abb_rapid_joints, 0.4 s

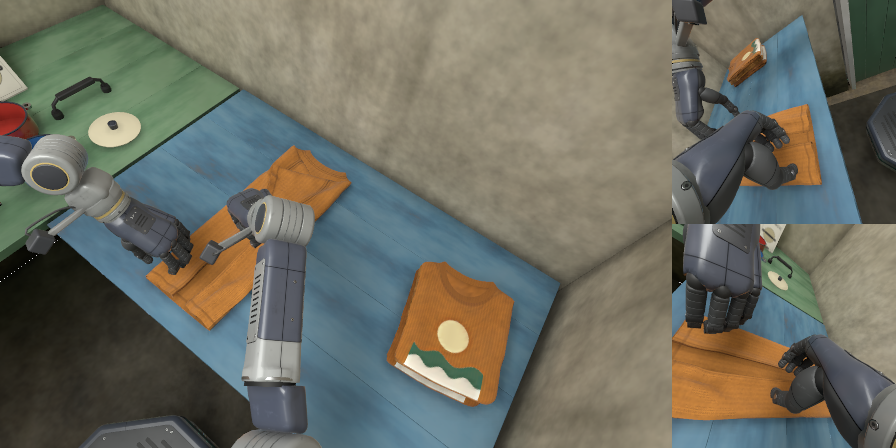R joints 3 60 -50 54 65 -65 -39, 594 72 882, 5 5 -100, 32 94 6, 33, tips 15 23 124, 21 72 126, 4 71 126, -13 72 122, -28 74 109. L joints 57 81 -104 98 99 -48 -34, 450 154 867, -4 5 -100, -37 93 5, 34, tips 15 -23 124, 21 -71 125, 4 -72 125, -12 -72 121, -28 -74 109. Torso joints 561. Base. Camera 354 -238 1531, 48 25 -84, 60 -79 11
T_ROB_R: MoveAbsJ [2.6,60.1,-50.3,54.1,65.2,-65.0,-38.5], vmax, fine, tool0;
T_ROB_R: g_MoveTo 33.5;
T_ROB_R: Set_thumb [14.7,23.1,124.2];
T_ROB_R: Set_index [20.9,71.6,125.8];
T_ROB_R: Set_middle [3.6,71.5,125.7];
T_ROB_R: Set_ring [-12.6,71.9,121.6];
T_ROB_R: Set_little [-27.6,74.1,109.4];
T_ROB_L: MoveAbsJ [57.0,81.3,-104.0,97.7,98.7,-48.1,-34.1], vmax, fine, tool0;
T_ROB_L: g_MoveTo 33.6;
T_ROB_L: Set_thumb [15.1,-22.9,124.1];
T_ROB_L: Set_index [21.0,-71.4,125.2];
T_ROB_L: Set_middle [4.1,-71.6,125.0];
T_ROB_L: Set_ring [-12.4,-72.0,121.5];
T_ROB_L: Set_little [-27.9,-74.2,109.2];
Set_torso [561.1];
Set_base [0.0,0.0,0.0];

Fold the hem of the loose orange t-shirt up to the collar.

T_ROB_R: MoveAbsJ [8.2,55.0,-53.4,68.7,56.0,-68.5,-19.1], vmax, fine, tool0;
T_ROB_R: g_MoveTo 33.9;
T_ROB_R: Set_thumb [14.8,22.6,124.2];
T_ROB_R: Set_index [20.9,71.3,125.3];
T_ROB_R: Set_middle [3.6,71.7,125.8];
T_ROB_R: Set_ring [-12.6,71.9,121.7];
T_ROB_R: Set_little [-27.5,73.9,109.4];
T_ROB_L: MoveAbsJ [60.3,81.9,-107.1,100.8,94.2,-42.0,-22.9], vmax, fine, tool0;
T_ROB_L: Set_thumb [15.2,-22.6,124.1];
T_ROB_L: Set_index [21.0,-71.1,125.2];
T_ROB_L: Set_middle [4.1,-71.5,125.0];
T_ROB_L: Set_little [-27.9,-74.0,109.2];
Set_base [0.1,0.2,0.0];
